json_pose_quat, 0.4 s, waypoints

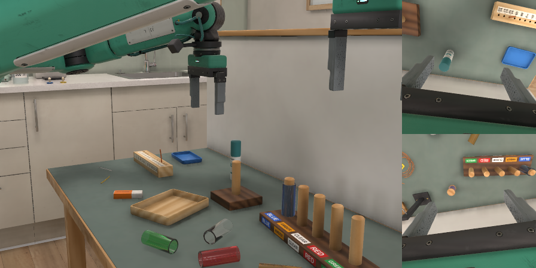R 620 -310 275, 0 0 -100, 0 100 0, 110. L 659 213 177, 0 0 -100, 0 100 0, 110. Camera 146 -734 338, 46 87 -21, 88 -47 0
{"right": {"position": [0.620, -0.310, 0.275], "rotation": [0.001, 0.000, -1.000, 0.000], "gripper": 0.110}, "left": {"position": [0.659, 0.213, 0.177], "rotation": [0.001, 0.000, -1.000, 0.000], "gripper": 0.110}}

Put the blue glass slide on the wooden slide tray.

{"right": {"position": [0.622, -0.296, 0.266], "rotation": [0.001, -0.005, -1.000, 0.000], "gripper": 0.060}, "left": {"position": [0.660, 0.213, 0.177]}}
